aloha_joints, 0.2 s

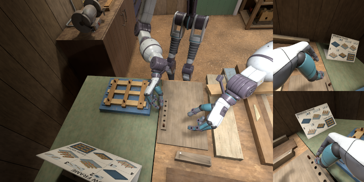R joints 35 10 -49 88 -8 -52 104, 729 142 115, 32 64 -70, 87 -50 -5, 0, tips 21 43 153, 25 70 155, 8 54 85. L joints 56 61 -66 88 62 -17 71, 783 348 222, 28 -68 -67, -92 -39 2, 28, tips 22 -24 153, 22 -92 155, 9 -55 93. Torso joints 552. Camera 1134 376 892, -44 -42 -79, -55 82 -13
[0.980, 1.066, -1.143, 1.531, 1.078, -0.302, 1.247, 0.24, 0.022, -0.024, 0.153, 0.022, -0.092, 0.155, 0.009, -0.055, 0.093, 0.619, 0.179, -0.852, 1.529, -0.141, -0.914, 1.817, 0.00, 0.021, 0.043, 0.153, 0.025, 0.070, 0.155, 0.008, 0.054, 0.085, 0.552]

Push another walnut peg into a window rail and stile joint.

[0.978, 1.065, -1.143, 1.530, 1.075, -0.304, 1.249, 0.24, 0.022, -0.024, 0.153, 0.022, -0.092, 0.155, 0.009, -0.055, 0.093, 0.663, 0.296, -0.913, 1.625, 0.034, -0.994, 1.658, 0.00, 0.022, 0.052, 0.150, 0.026, 0.060, 0.152, 0.008, 0.054, 0.082, 0.552]
